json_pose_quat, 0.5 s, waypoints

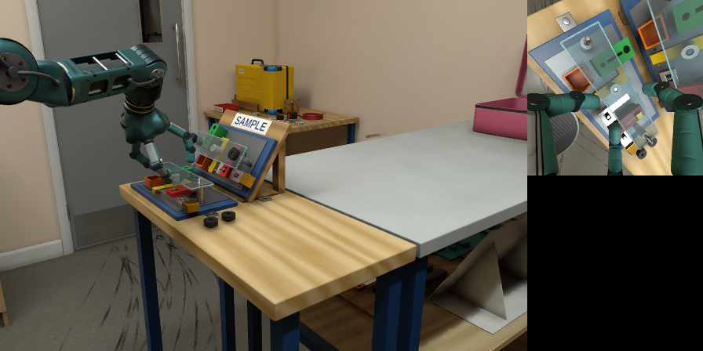R 525 201 914, 40 1 -92, 49 -85 20, 60, tips 0 -31 137, 45 26 152, -27 16 137. Base. Camera 173 -719 1192, 52 80 -29, 84 -55 -1
{"arm": {"position": [0.525, 0.201, 0.914], "rotation": [0.052, 0.941, 0.269, 0.198], "gripper": 0.060, "thumb": [0.000, -0.031, 0.137], "index": [0.045, 0.026, 0.152], "middle": [-0.027, 0.016, 0.137]}, "base": [0.000, 0.000, 0.000]}

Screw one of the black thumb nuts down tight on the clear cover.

{"arm": {"position": [0.526, 0.172, 0.944], "thumb": [0.000, -0.031, 0.136], "middle": [-0.027, 0.016, 0.136]}}
